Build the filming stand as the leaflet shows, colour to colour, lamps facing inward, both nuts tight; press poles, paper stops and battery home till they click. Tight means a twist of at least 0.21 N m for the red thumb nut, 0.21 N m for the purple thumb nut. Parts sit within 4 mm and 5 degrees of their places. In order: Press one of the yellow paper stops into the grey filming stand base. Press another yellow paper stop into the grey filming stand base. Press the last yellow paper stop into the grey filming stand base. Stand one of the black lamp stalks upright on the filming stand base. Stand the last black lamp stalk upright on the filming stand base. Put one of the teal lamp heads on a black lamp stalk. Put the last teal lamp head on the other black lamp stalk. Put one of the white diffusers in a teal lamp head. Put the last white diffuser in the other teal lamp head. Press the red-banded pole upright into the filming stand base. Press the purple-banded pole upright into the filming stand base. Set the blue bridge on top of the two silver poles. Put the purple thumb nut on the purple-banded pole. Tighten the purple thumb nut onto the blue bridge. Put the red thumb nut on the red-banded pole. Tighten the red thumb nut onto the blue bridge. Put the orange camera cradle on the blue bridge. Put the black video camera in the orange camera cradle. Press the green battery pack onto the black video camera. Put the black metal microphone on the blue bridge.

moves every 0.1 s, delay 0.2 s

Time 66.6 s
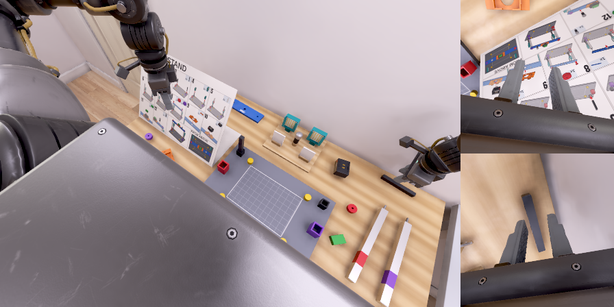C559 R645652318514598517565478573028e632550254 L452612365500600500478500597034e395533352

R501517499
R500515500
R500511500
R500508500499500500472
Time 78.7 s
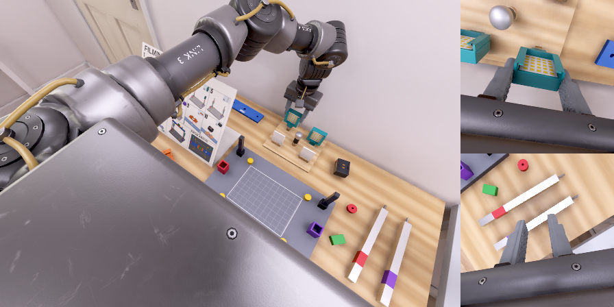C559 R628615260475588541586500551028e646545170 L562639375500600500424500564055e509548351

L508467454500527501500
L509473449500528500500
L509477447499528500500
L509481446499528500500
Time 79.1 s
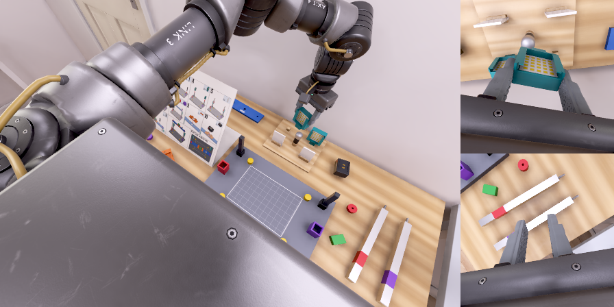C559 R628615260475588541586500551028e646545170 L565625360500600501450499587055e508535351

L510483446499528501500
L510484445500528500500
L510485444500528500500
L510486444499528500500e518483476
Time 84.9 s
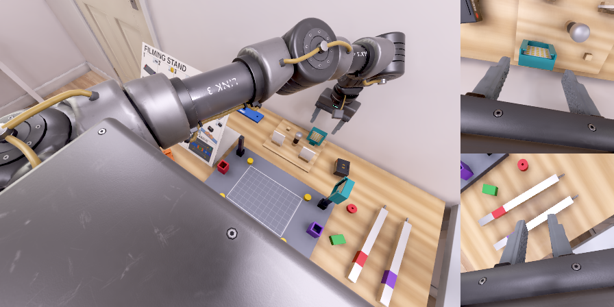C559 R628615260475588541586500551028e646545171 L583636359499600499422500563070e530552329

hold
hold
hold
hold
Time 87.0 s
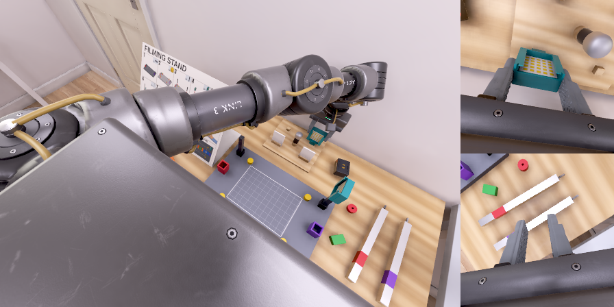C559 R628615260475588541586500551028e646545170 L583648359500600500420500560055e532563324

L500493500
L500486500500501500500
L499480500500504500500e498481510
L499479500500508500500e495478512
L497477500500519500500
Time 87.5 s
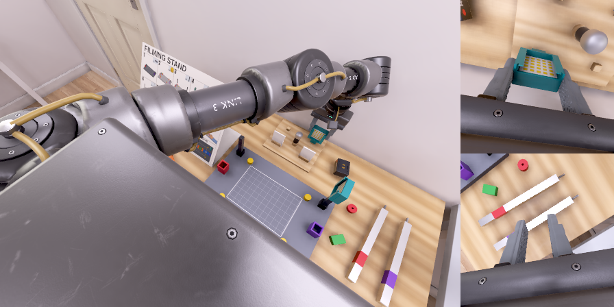C559 R628615260475588541586500551028e646545170 L584645359500600500421500561055e532561325

L496477499500529500500
L493475499500537500500
L490475498500541500500
L486477497499542500500
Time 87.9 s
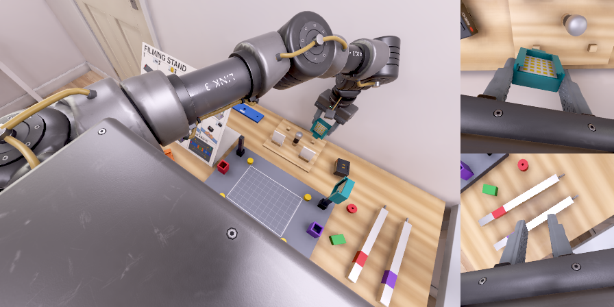C559 R628615260475588541586500551028e646545170 L583636359500600500443500582055e528551331

L483479497499542500500
L480481497500542500500
L479482496500541500500
L478485495500541500500
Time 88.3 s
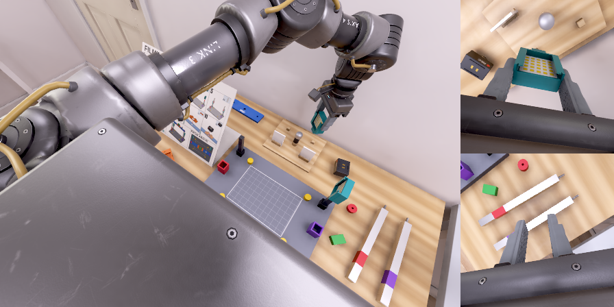C559 R628615260475588541586500551028e646545170 L576626358500600500506500600055e519534341

L477487495500542501500e478481514
L475488495500542501500
L475490495499542500500
L475491495499542500500e477484512
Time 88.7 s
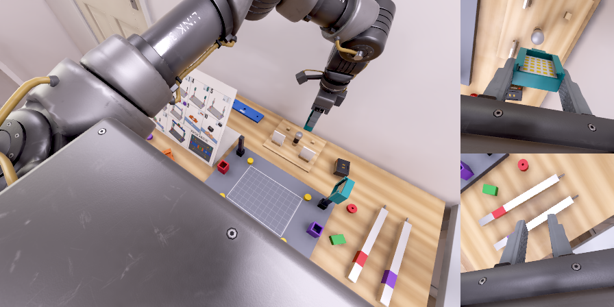C559 R628615260475588541586500551028e646545171 L568621356500600500554500584055e512526346

L474492495500542500500e478486511
L474493495500542500500
L474494495500542500500e478489510
L474494495500542500500e478490509
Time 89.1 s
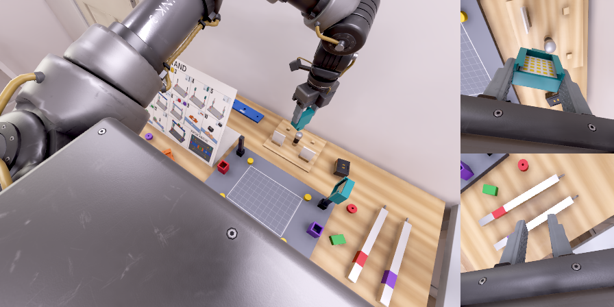C559 R628615260475588541586500551028e646545170 L556617354500600500595500532055e501518351

L473495495500542500500e479490508
L473496495500541501500e478494509
L473496495500542500500
L473497495500542500500
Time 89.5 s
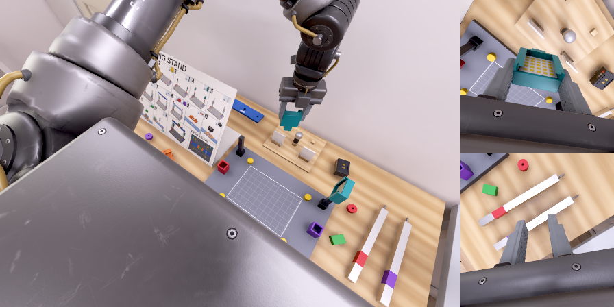C559 R628615260475588541586500551028e646545170 L547615352500600500598500482055e494515354

L474497495500542500500e478495508
L474498494500543501500e479498508
L473499495500543501500e479496506
L473499495500542500500e478496505
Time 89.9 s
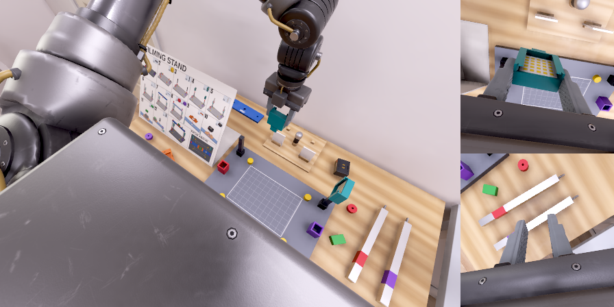C559 R628615260475588541586500551028e646545171 L536614350500600500572500430055e485513358

L474498495499541500500e476501508
L473499494499542500500
L473500495500542500500
L473500495500542500500
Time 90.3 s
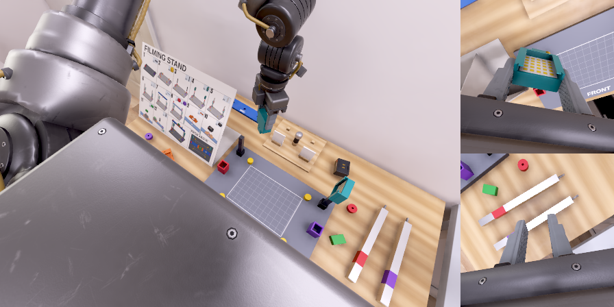C559 R628615260475588541586500551028e646545171 L524614348500600500513500401055e473512361

L475500495500540500500e478504506
L478500495500535500500e480507506
L482501497500529500500
L487502498500521501500
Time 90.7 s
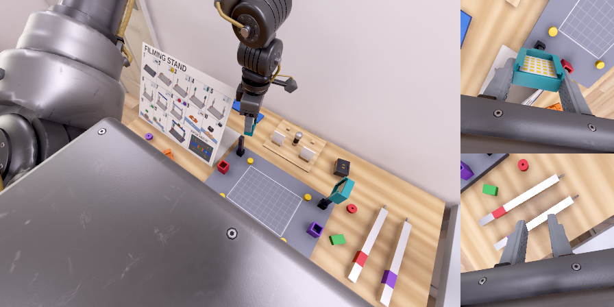C559 R628615260475588541586500551028e646545171 L514614346500600500459500409055e464513364

L492501498500514501500
L496500499
L499500500500502500500
L500500500
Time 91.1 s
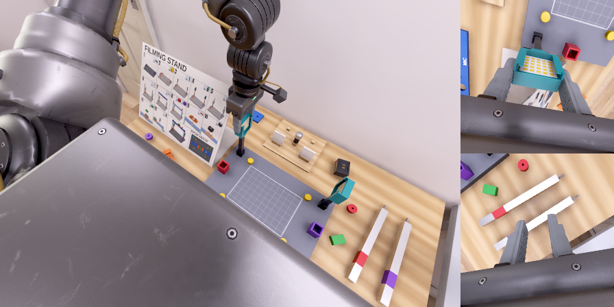C559 R628615260475588541586500551028e646545170 L510615345500600500440500420055e462513364

hold
hold
L500501500
L500503500
L500505500
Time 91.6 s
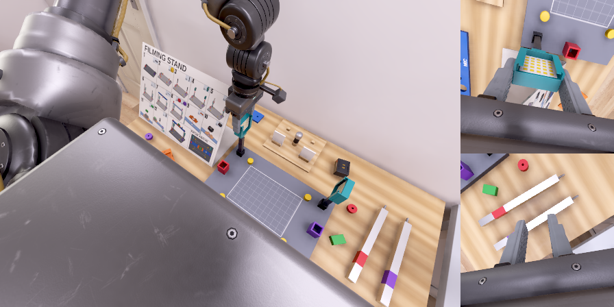C559 R628615260475588541586500551028e646545170 L510615345500600500440500420055e461513364

L500506500
L500506500500500499500
L500506500
L500506500
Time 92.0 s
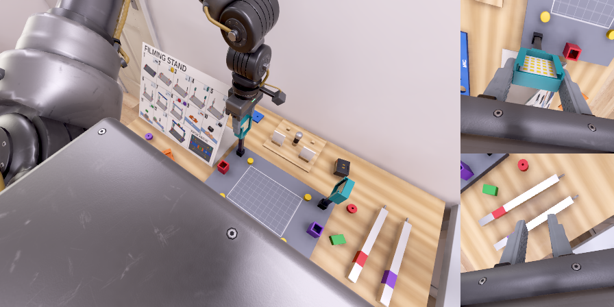C559 R628615260475588541586500551028e646545170 L510617345500600500440500420055e462515365

L500506500
L500506500
L500506500
L500505500
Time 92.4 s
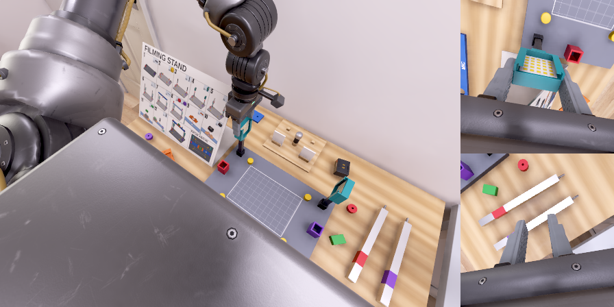C559 R628615260475588541586500551028e646545170 L510619345501600500440500420055e462517365

L500505500
L500506500
L500506500
L500506500
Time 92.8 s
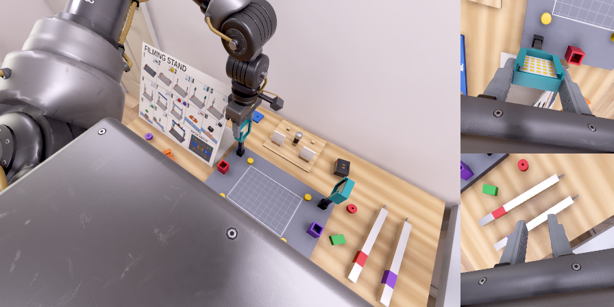C559 R628615260475588541586500551028e646545170 L510621345501600500440500420055e463519366

L500504500
L500503500
hold
hold
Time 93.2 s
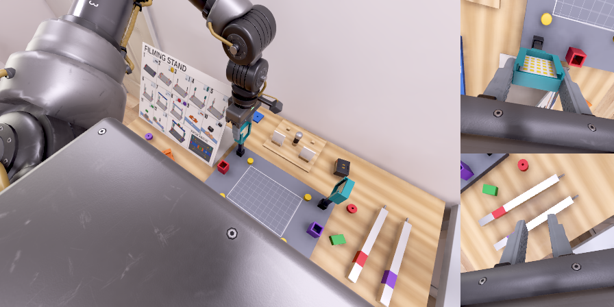C559 R628615260475588541586500551028e646545170 L510624345500600500440500420055e464520366

hold
L500501500500500500515
L499498500
L499493500
L500485500
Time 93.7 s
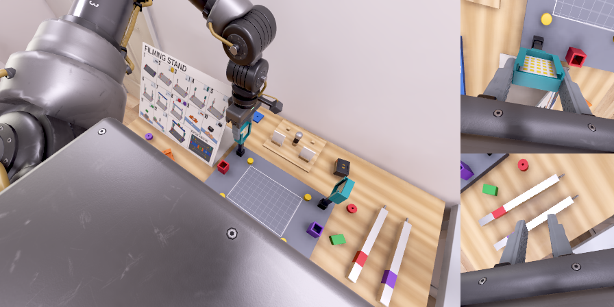C559 R628615260475588541586500551028e646545171 L510624345500600500440500420062e464520366

L501477499
L504473498
L512477496e508481491
L523486494
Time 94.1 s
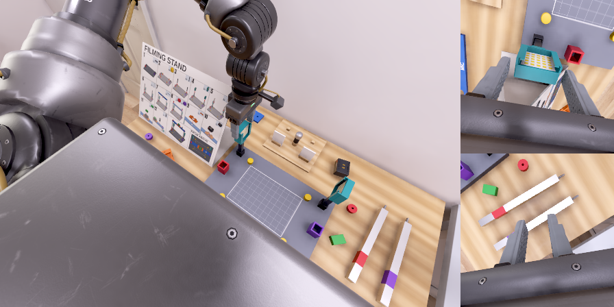C559 R628615260475588541586500551028e646545170 L510619345500600500440500420070e462517365

L535498492
L544507491500500500460
L548515494500500500460
L548520499500500500460
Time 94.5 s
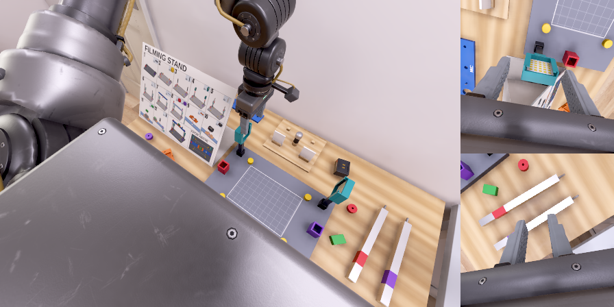C559 R628615260476588541586500551028e646545171 L521613343500600500440500420070e474513361

L543524511500501500463
L537528522e532522494
L527531531
L519533534
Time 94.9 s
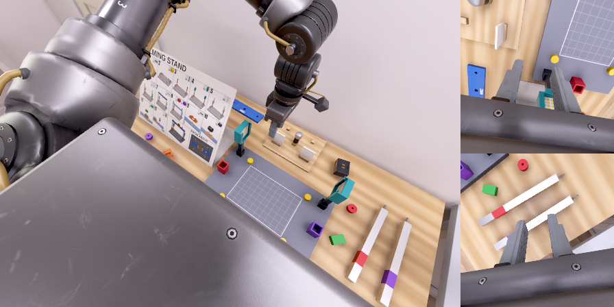C559 R628615260475588541586500551028e646545171 L538620343500600500439500420031e487519359

L510531530
L505528523
L500522514e500524505
L499515507e497519505
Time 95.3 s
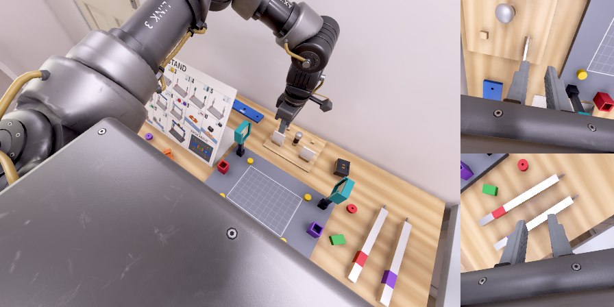C559 R628615260475588541586500551028e646545170 L547632355500600499439499421022e495529358

L499508503e498512503
hold
hold
hold
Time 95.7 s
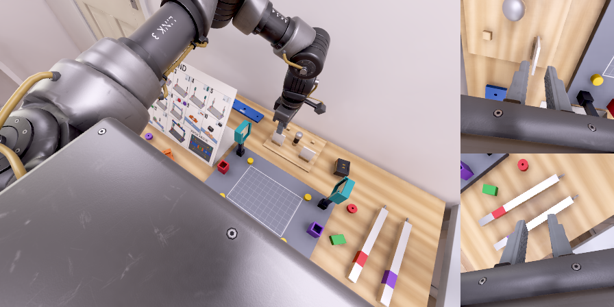C559 R628615260475588541586500551028e646545170 L547639359500600500439500421022e495536360

L500505501
L500511501
L500517501500499500500
L500519501
L500516500
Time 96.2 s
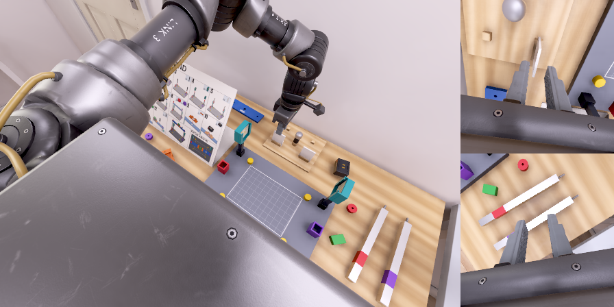C559 R628615260475588541586500551028e646545170 L547642359500600500439500421022e496539360

L500511500500500500478
L500505500
hold
hold
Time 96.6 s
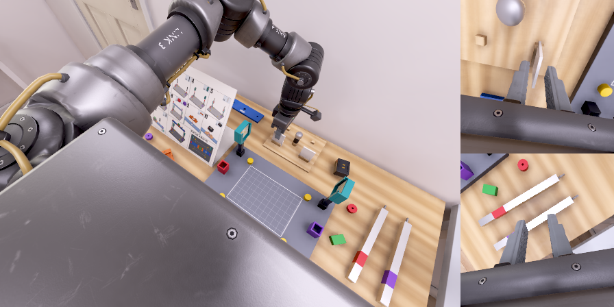C559 R628615260475588541586500551028e646545170 L547648359500600500440500420022e497543360

hold
hold
hold
hold
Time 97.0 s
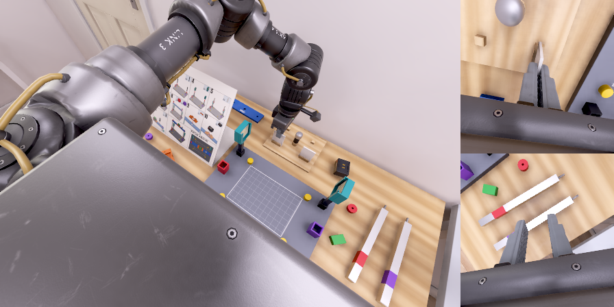C559 R628615260475588541586500551028e646545170 L547648359500600500440500420003e496543360

L500492500
L500484500500499500500
L499474500500492500500
L498466499500483500500
L496455498500472500500
L492447497500464500500
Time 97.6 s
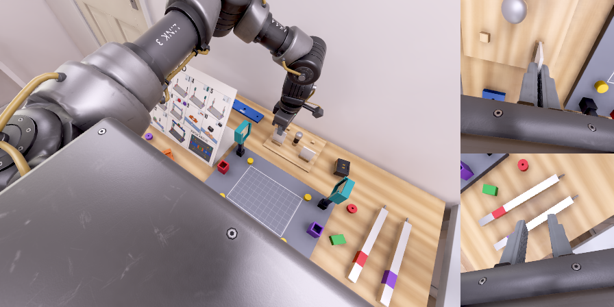C559 R628615260475588541586500551028e646545170 L547642359500600500443500418003e495539360

L486443495500460500500
L480444491499459501500
L472449487499459501500e470465501
L464456484499459501500e465464500
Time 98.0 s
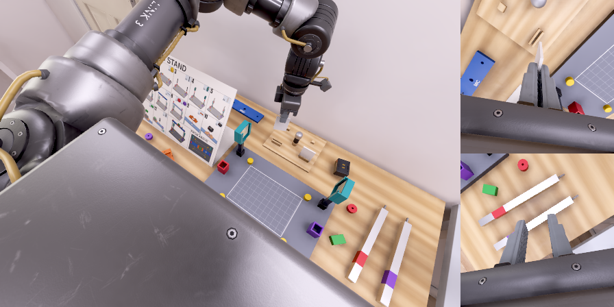C559 R628615260475588541586500551028e646545170 L544622358501600501485501401003e487528362

L456466480500459500500e459470501
L451476478500460500500e457473500
L453488480499465501500e462482500
L459495483498470501500e468490500
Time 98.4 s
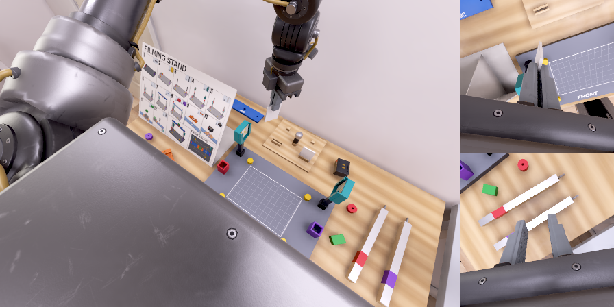C559 R628615260475588541586500551028e646545171 L530604352501600501542500409003e473514362

L471501487499478501500
L481503491499485501500
L491502495
L497501498500498500500
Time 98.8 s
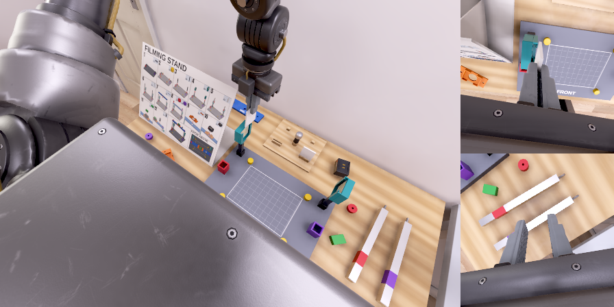C559 R628615260475588541586500551028e646545170 L514600344500600500577500436003e459510363

hold
hold
hold
L501502500
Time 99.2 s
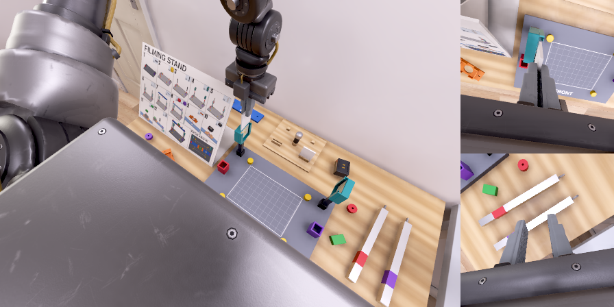C559 R628615260475588541586500551028e646545170 L512601344500600500580500439003e458510363

L501505500
L501506501
L500506501
L500506500
L500507499
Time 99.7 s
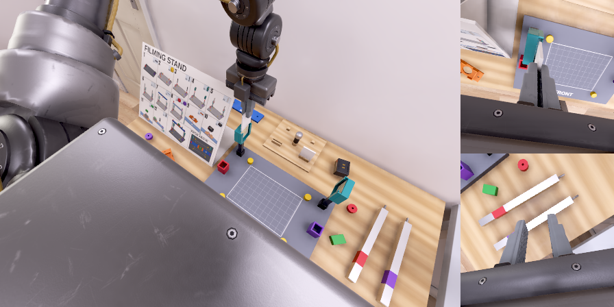C559 R628615260475588541586500551028e646545170 L512602344500600500580500439003e459511363

L500506500
L499506500
L499506500
L499506500
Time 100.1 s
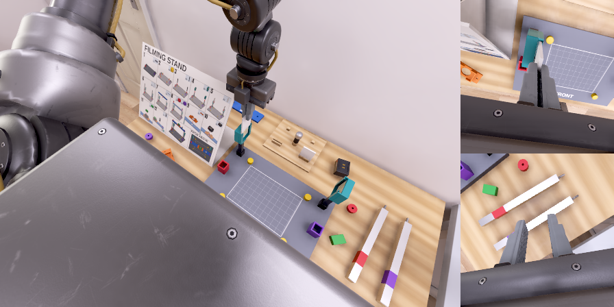C559 R628615260475588541586500551028e646545170 L512605344500600500580500439003e460513364

L500506500
L500506500
L500506500
L500506500
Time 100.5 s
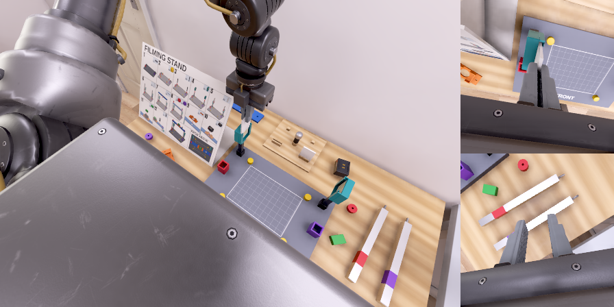C559 R628615260475588541586500551028e646545170 L512608344500600500580500439003e460515365

L500506500
L500506500
L500506500
L500506500
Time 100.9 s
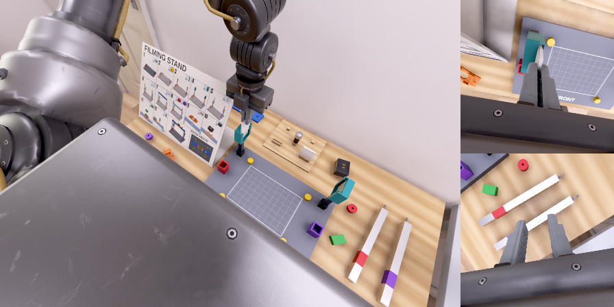C559 R628615260475588541586500551028e646545170 L512610344500600500580500439003e461516365

L500506500
L499506500
L499506500
L500506500
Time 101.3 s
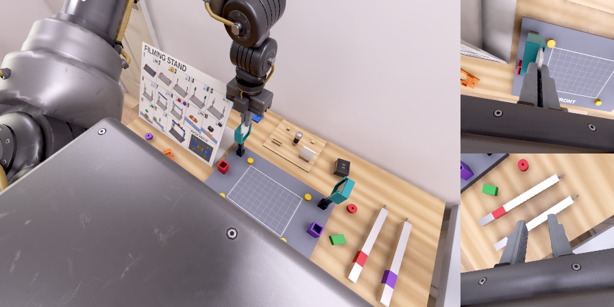C559 R628615260475588541586500551028e646545170 L512612344500600500580500439003e461518366

L500505500
L500506500
L500506500
L500506500
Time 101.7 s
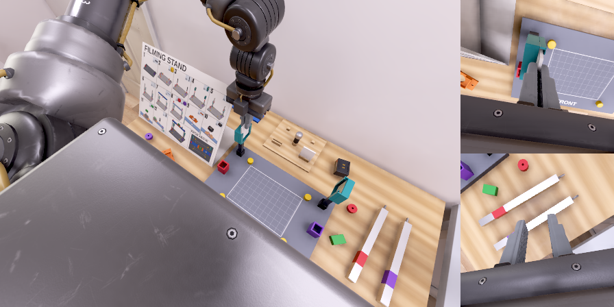C559 R628615260475588541586500551028e646545170 L512615344500600500579500439003e462520366

L500504500
hold
hold
hold
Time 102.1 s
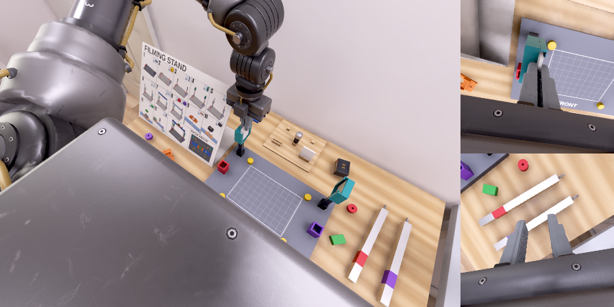C559 R628615260475588541586500551028e646545171 L512617344500600500579500439003e462522367

R495501506499499500494 L499501501500500500519
R490501513498499499500 L499498500
R484503523496497498500e509491535 L499493501
R478505530495496497500 L499485501
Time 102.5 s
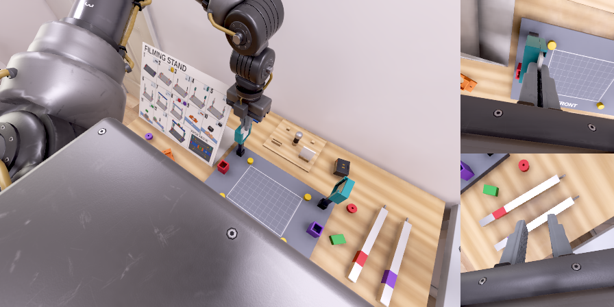C559 R627615262475588540585500552027e646545172 L512617344500600500579500439004e462522367

R473507538495495496500 L496478504500498500500e490482495
R468509542494494496500 L491473507500496500500e482479494
R467509544494494495500 L481472515500493500500
R466509545494494495500 L471473523500491500500
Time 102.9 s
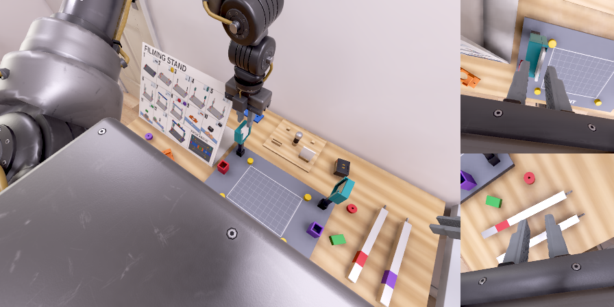C559 R618618275477592533582500557022e649542190 L511610345500600500581500441022e460518366

R466509546494494495500 L463476529500490500500
R466509546494494495500e479494577 L459478531500490500500e450489491
R467510546494494495500e473494574 L459480531500490500500e453487487
R468510545495494494500 L461481530500490501500e457491488
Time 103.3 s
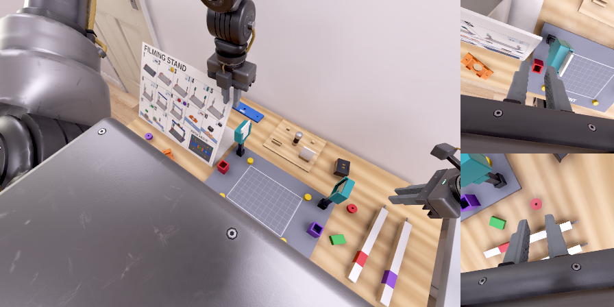C559 R603622295481596521576501564022e645539229 L497599356501600500588500453022e439511363

R468511544495494494500 L466486526500492501500e466499491
R468511544495494494500 L472489522500493500500
R468513544495494494500 L479494516500495500500
R468513545495494494500 L487496510500497501500
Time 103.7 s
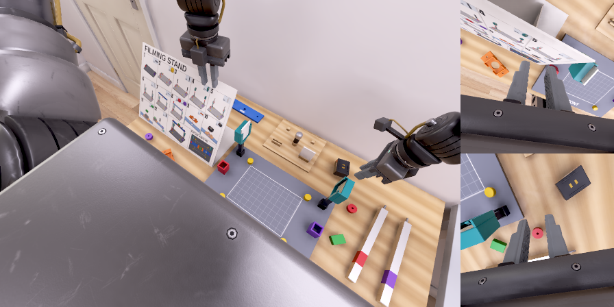C559 R591626311487598513571500570022e635538250 L484593366500600500593500462022e427509360

R468514544495494494500 L494498505501499501500
R471515542495495494500
R475516535496495495500
R480517528497496496500 L500500499
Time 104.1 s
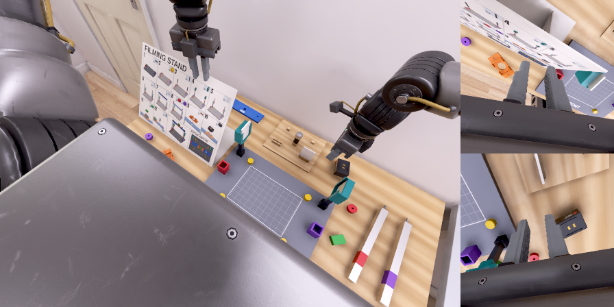C559 R577633331495600503565501576022e607541278 L480592370500600501594500466022e421510358

R487515519499497497500
R493511511500498498500
R498506505
hold
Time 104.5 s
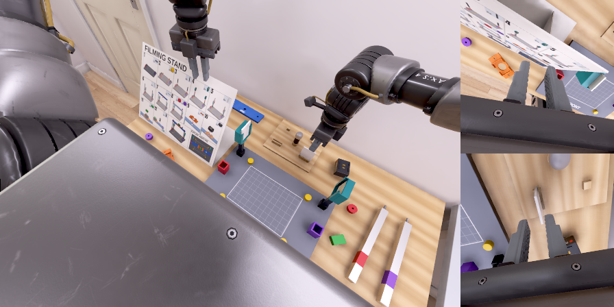C559 R571638340499600500561501579022e593545286 L480592369500600501594500466022e421510358

hold
hold
R501505500
R501512500
R501518499
